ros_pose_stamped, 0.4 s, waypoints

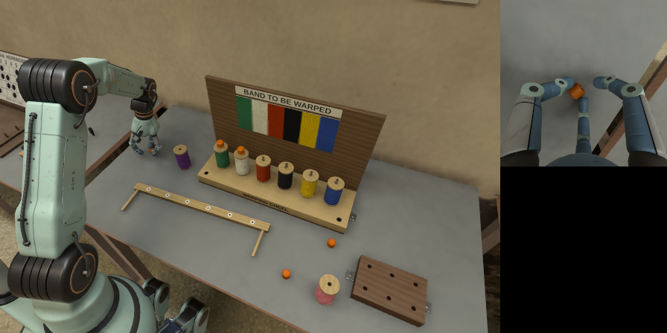R 436 205 24, -18 12 -98, 13 99 10, 34, tips 0 -25 146, 22 13 146, -22 12 147. Base. Camera -62 -487 753, 59 31 -75, 43 -90 -4
pose: {position: {x: 0.4360, y: 0.2048, z: 0.0236}, orientation: {x: -0.059, y: -0.992, z: -0.055, w: 0.094}}
gripper: {position: 0.0344}
thumb: {thumb_x: 0.0000, thumb_y: -0.0254, thumb_z: 0.1464}
index: {index_x: 0.0217, index_y: 0.0127, index_z: 0.1463}
middle: {middle_x: -0.0218, middle_y: 0.0124, middle_z: 0.1466}
base: {forward: 0.0000, left: 0.0000, turn_left: 0.000}

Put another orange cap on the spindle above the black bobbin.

pose: {position: {x: 0.4413, y: 0.2007, z: 0.0269}, orientation: {x: -0.041, y: -0.940, z: -0.176, w: 0.289}}
gripper: {position: 0.0348}
thumb: {thumb_x: 0.0000, thumb_y: -0.0251, thumb_z: 0.1463}
index: {index_x: 0.0220, index_y: 0.0129, index_z: 0.1463}
middle: {middle_x: -0.0220, middle_y: 0.0124, middle_z: 0.1466}
